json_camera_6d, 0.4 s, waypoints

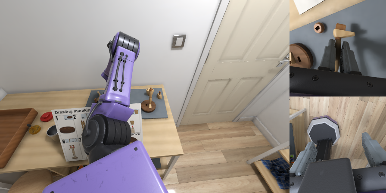R 481 361 142, 0 69 73, 47 64 -61, 94. L -159 48 828, 27 84 47, -83 -4 55, 15. Base. Head 62 47. Camera 722, 0 -69 -73
{"right": {"position": [0.481, 0.361, 0.142], "rotation": [0.883, -0.341, 0.323, 0.470, 0.641, -0.607], "gripper": 0.094}, "left": {"position": [-0.159, 0.048, 0.828], "rotation": [-0.483, 0.541, -0.688, -0.834, -0.044, 0.550], "gripper": 0.015}, "base": [0.000, 0.000, 0.000], "head": [1.082, 0.813]}

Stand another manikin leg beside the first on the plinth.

{"right": {"position": [0.481, 0.361, 0.142], "rotation": [0.883, -0.342, 0.322, 0.470, 0.641, -0.607], "gripper": 0.094}, "left": {"position": [-0.089, 0.026, 0.827], "rotation": [-0.719, 0.680, -0.143, -0.468, -0.322, 0.823], "gripper": 0.000}, "base": [0.000, 0.000, 0.000], "head": [1.081, 0.812]}
